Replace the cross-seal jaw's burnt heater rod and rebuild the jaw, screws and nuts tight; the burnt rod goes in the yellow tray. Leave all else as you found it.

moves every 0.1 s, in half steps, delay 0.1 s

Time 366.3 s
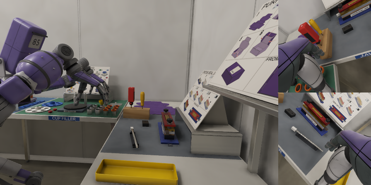C509 R450537428500600500597500525096t515488623i521606624m504606625r487607622e399527363 L433545534500600500403500475096t515512623i521394624m504394625r487393622e362529578

hold
R500496500 L500496500
R498484499e504496506 L498484499e508504494
R498468499e508488509 L498468499e512502489
R500456500e505476510 L500456500e511488487
R500448500501500498500e505466510 L500446500501500498500e512476485
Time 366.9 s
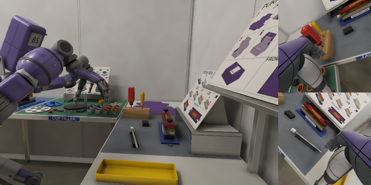C509 R450532427500600500597500525096t515488623i521606624m504606625r487607622e400526364 L432540534500600500403500475096t515512623i521394624m504394625r488393622e364530577

R500448500e505464510 L500448500e512476485
R500452500e503464510 L500452500e508474488
R500458500e502464507 L500458500e506472489
R500460500e500464506 L500460500e503470491
R500456500e500462506 L500458500e503468491
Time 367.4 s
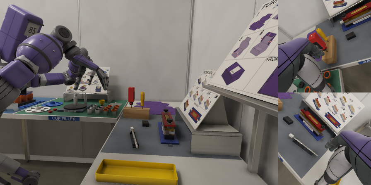C509 R450520427501600501597499525096t515488623i521606624m504606625r487607622e401517366 L432527534501600500403501475096t515512623i521394624m504394625r487393622e366523574

R500456500e500460506 L500456500e503466491
R500456500e500460506 L500458500e506468489
R500464500e499464504 L500462500e503472491
R500460500e501464504 L500460500e506472487
R502458501e500462506 L502458501e506470487
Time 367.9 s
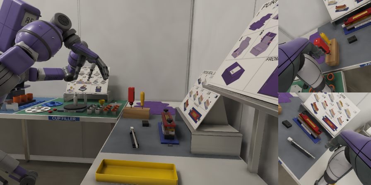C509 R450509427501600500597499525096t515488623i521606624m504606625r487607622e401508367 L432516534501600500403501475096t515512623i521394624m504394625r487393622e367515571

R502468501499500502500e499466504 L502470501e504478489
R502482501e496474499 L502482501499500502500e501488490
Le503500491
R500502500 L500502500
hold
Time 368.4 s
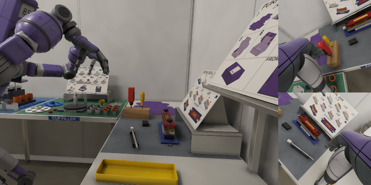C509 R450503428500600500597500525096t515488623i521606624m504606625r487607622e400500368 L433511534500600500403500475096t515512623i521394624m504394625r487393622e368511569

hold
hold
hold
R499500502
R496504505503498503500
R490510509504496508500
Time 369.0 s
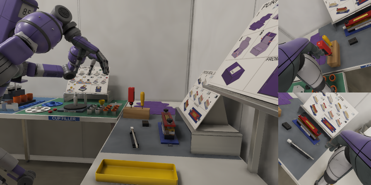C509 R450503428500600500597500525096t515488623i521606624m504606625r487607622e400500368 L433511534500600500403500475096t515512623i521394624m504394625r487393622e368511568

R485514512507496511500
R480520514507496515500
R476524519511494518500e496506494
R471528524513492524500e496506494
R464528526516492527500e492504491
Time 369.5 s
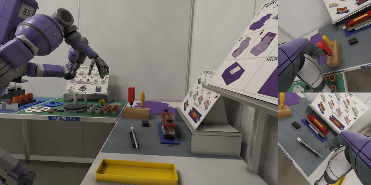C509 R446508432489599506595509529096t515488623i521606624m504606625r487607622e400502367 L433511534500600500403500475096t515512623i521394624m504394625r487393622e368511568

R457528527519492532500
R450528529520492534500
R445526530521494539500e492510491
R438522532523496544500e489510488
R434514532527496550500e491512490
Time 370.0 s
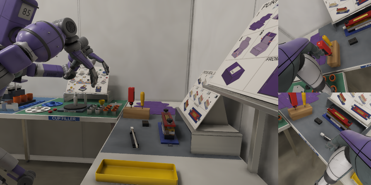C509 R433515440461590521588529539096t515488623i521606624m504606625r487607622e398505365 L433511534500600500403500475096t515512623i521394624m504394625r487393622e368511568

R430506531528496554500e491514490
R429496528527498558500e487512487
R430486527527502564500e484512484
R434474526527504569500e486512487
R440464522527506575500e486514487
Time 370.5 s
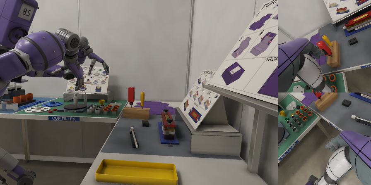C509 R414514449425554538566556551096t515488623i521606624m504606625r487607622e395508362 L433511534500600500403500475096t515512623i521394624m504394625r487393622e368511568

R450450517528508579500e484514486
R464440513526510585500e484514486
R483430511526514589500e482512485
R505422510524518595500e482510485
R531416509521522600500e482506485
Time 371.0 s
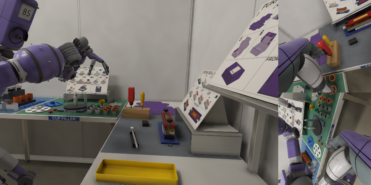C509 R402500454413490549527573563096t515488623i521606624m504606625r487607622e390511358 L433511534500600500403500475096t515512623i521394624m504394625r487393622e368511568

R562410511517526610500e484504486
R595408514512530620500e489500490
R617416517507530627500e497492497
R623432517504528624500
R619450516501526619500
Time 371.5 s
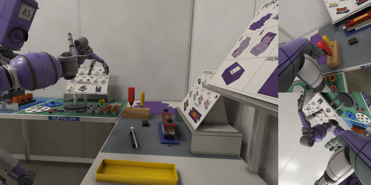C509 R423472457485418555470557576096t515488623i521606624m504606625r487607622e388511356 L433511534500600500403500475096t515512623i521394624m504394625r487393622e368511568

R610466512503522615500
R597478508506518612500
R583494503510516611500
R568508498512516608500
R554520495516516607500
